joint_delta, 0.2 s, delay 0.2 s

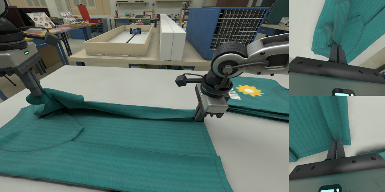R joints 124 36 -122 112 -78 67 -22, 438 -144 829, 19 0 -98, 98 0 19, 5. L joints 130 68 -109 105 107 -104 -33, 390 345 930, 1 2 -100, -94 -35 -2, 3. Torso joints 232. Base. Head 6 36. Camera 127 9 1122, 81 8 -58, 10 -100 0

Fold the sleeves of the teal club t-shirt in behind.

R500500500500499499500499 L479391524348475478354501 E501501
